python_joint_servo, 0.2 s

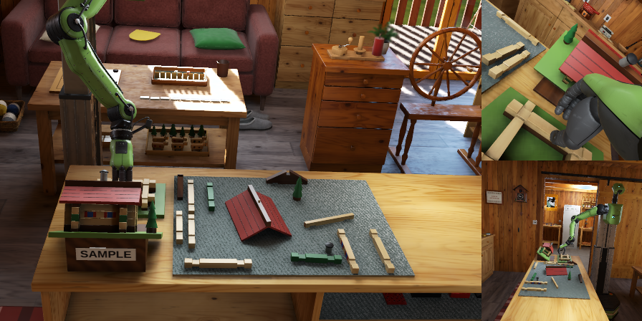R joints -52 55 86 -48 127, 104 -598 81, -1 -5 -100, 6 -100 5, 26, tips 15 26 124, 24 67 125, 6 68 126, -10 40 65. Torso joints 910. Base. Camera 246 -2123 1036, 11 87 -49, 99 -8 8
arm.servo_j([-0.909, 0.956, 1.510, -0.839, 2.220])
arm.gripper.move(0.026)
arm.move_thumb(0.015, 0.026, 0.124)
arm.move_index(0.024, 0.067, 0.125)
arm.move_middle(0.006, 0.068, 0.126)
arm.move_ring(-0.010, 0.040, 0.065)
torso.move(0.910)
base.move(0.000, 0.000, 0.000)

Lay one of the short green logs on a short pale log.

arm.servo_j([-1.025, 1.099, 1.626, -0.844, 2.237])
arm.move_middle(0.006, 0.068, 0.125)
arm.move_ring(-0.010, 0.040, 0.066)
